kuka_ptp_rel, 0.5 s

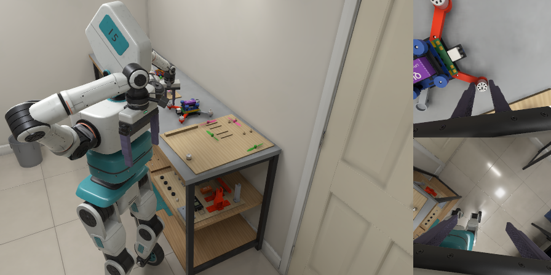R joints 155 42 -113 106 -39 102 -121, 318 -194 403, 0 0 -100, 0 -100 0, 128. L joints 62 142 -121 77 -59 46 -130, -183 726 44, -10 13 -99, -78 -63 0, 36. Torso joints 396. Base. Camera 881 -875 1020, -37 75 -54, 89 46 3

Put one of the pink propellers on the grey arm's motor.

L: PTP_REL {A1 -2.35, A2 1.16, A3 2.49, A4 1.08, A5 0.86, A6 1.78, A7 0.11}
L: GRIP(35.3)
